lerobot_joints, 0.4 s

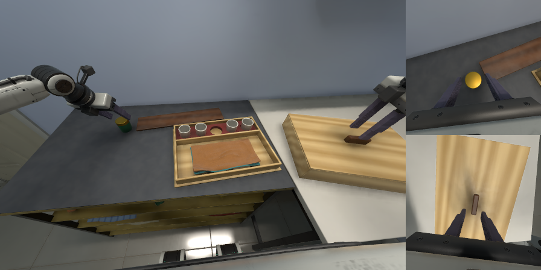R joints 117 78 -113 72 -86 95 -81, 425 -590 132, 0 0 -100, -96 26 0, 46. L joints 90 53 -94 84 78 -59 26, 646 319 85, 49 -8 -87, -16 -99 0, 73. Torso joints 286. Base. Camera 149 -8 474, 67 -6 -74, -9 -100 0
{"right_j1.pos": 116.8, "right_j2.pos": 77.5, "right_j3.pos": -112.6, "right_j4.pos": 72.3, "right_j5.pos": -85.5, "right_j6.pos": 95.1, "right_j7.pos": -80.8, "right_grip.pos": 36, "left_j1.pos": 90.3, "left_j2.pos": 53.0, "left_j3.pos": -94.2, "left_j4.pos": 83.9, "left_j5.pos": 78.3, "left_j6.pos": -58.8, "left_j7.pos": 25.8, "left_grip.pos": 57, "t1.pos": 286.0, "forward.pos": 0.0, "left.pos": 0.0, "turn_left.pos": 0.0}

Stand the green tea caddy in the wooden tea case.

{"right_j1.pos": 116.1, "right_j2.pos": 78.2, "right_j3.pos": -112.3, "right_j4.pos": 69.6, "right_j5.pos": -86.4, "right_j6.pos": 94.7, "right_j7.pos": -84.5, "right_grip.pos": 36, "left_j1.pos": 90.3, "left_j2.pos": 52.9, "left_j3.pos": -94.2, "left_j4.pos": 83.9, "left_j5.pos": 78.3, "left_j6.pos": -58.8, "left_j7.pos": 25.8, "left_grip.pos": 57, "t1.pos": 286.0, "forward.pos": 0.0, "left.pos": 0.0, "turn_left.pos": 0.0}
